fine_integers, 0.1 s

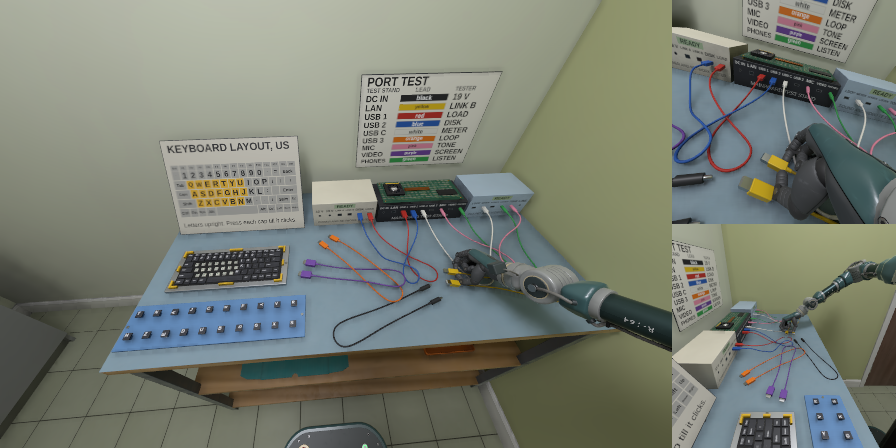R 470 -384 -1, 15 39 -91, 98 -16 9, 3, tips 18 33 107, 18 58 108, 6 43 65, -10 41 57, -21 41 52. Base. Head -4 45. Camera 132 -11 571, 70 -5 -71, -7 -100 0
47027,-38369,-116,-21767,-18922,-5585,317,1774,3258,10686,1826,5815,10815,635,4336,6516,-967,4078,5744,-2149,4091,5221,0,0,0,-705,7861

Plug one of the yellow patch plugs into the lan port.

47183,-38320,1306,-21752,-18889,-5538,0,1963,5068,9554,2230,4019,9673,634,4385,6347,-970,4132,5681,-2126,4107,5164,10,5,1,-703,7861
